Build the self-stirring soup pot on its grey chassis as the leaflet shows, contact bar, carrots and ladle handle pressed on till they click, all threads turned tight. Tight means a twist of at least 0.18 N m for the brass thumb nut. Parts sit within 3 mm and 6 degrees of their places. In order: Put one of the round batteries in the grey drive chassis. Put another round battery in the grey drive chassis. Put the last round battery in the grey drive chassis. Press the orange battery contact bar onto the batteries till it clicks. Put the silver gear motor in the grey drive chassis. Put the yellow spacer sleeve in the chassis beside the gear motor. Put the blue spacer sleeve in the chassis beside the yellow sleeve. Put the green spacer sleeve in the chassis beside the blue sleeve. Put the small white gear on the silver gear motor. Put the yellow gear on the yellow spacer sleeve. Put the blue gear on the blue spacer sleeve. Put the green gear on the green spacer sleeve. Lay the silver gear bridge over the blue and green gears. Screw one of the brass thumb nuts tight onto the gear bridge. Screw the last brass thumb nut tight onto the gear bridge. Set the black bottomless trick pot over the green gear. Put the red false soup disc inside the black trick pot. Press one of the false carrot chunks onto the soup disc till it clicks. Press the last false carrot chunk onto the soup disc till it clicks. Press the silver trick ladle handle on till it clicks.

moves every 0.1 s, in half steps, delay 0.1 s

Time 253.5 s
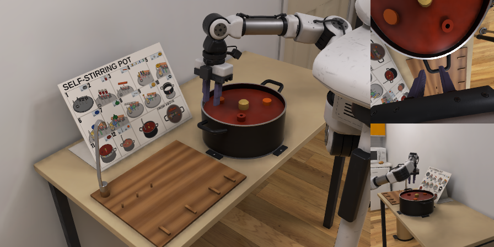C534 R508660522492599490575500434030e600620547

R405474445e397480485
R407472444e397480476
R407474444e390504478
R405474445499502501500
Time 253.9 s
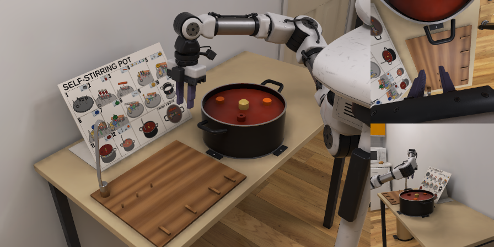C534 R489655510491599490575500434030e578617544

R405476445
R407474446
R407474446e407482441
R405474445e409480432
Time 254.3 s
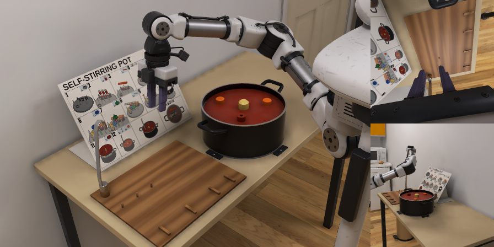C534 R469649498491599489574499433030e556618536

R407474444e408486425
R407474444501500501500e411492417
R408476448e414494408
R415478452e423494407
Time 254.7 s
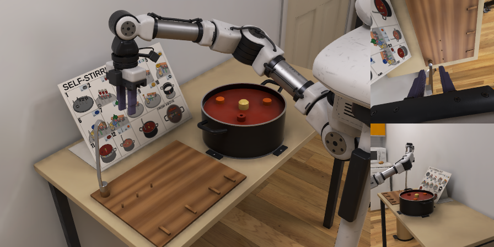C534 R450644487491599489574499433030e537615521

R428482459
R450494473
R473506487
R489508497
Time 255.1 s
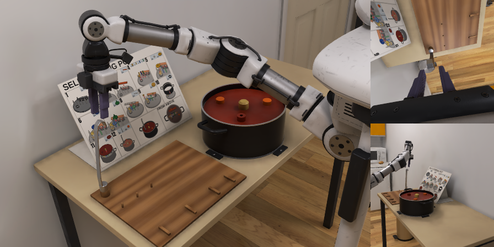C534 R436640478491599489574499433030e523615503

R497504500
hold
hold
R497512497500502500500
